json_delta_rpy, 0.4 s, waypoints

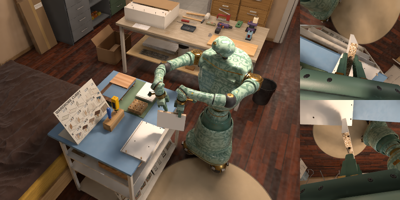R 588 -137 263, -16 25 -95, -86 -51 0, 0. L 537 -53 230, 2 0 -100, 87 49 2, 15. Base. Camera 1602 639 1562, -54 -49 -69, -67 74 0

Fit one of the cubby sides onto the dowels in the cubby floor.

{"right": {"position": {"x": -0.3, "y": 0.3, "z": 0.1}}, "left": {"position": {"x": 0.0, "y": 0.0, "z": 1.1}, "rotation": {"roll": -0.2, "pitch": -0.2, "yaw": 0.0}, "grip": 0.00}, "base": {"forward": 38.8, "left": 14.2, "turn_left": -1.8}}
